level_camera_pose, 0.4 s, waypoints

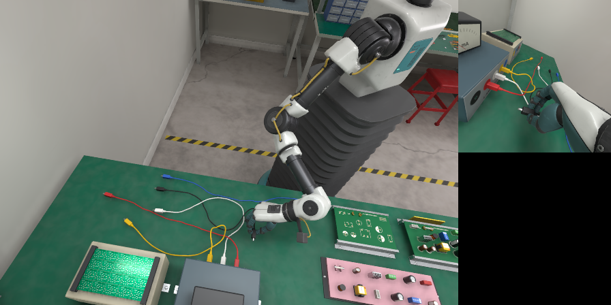R 150 791 293, -23 96 -17, -93 -16 33, 8, tips 16 36 124, 24 58 126, 6 58 125, -10 43 56, -22 42 51. Base. Camera 870, 6 78 62, 100 -8 0
R537698323477596483407484533008t500500500i500500500m500500500r500500500l500500500 B500500500

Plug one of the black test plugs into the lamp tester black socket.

R537698323477596483407484532000t501512497i499493498m500494498
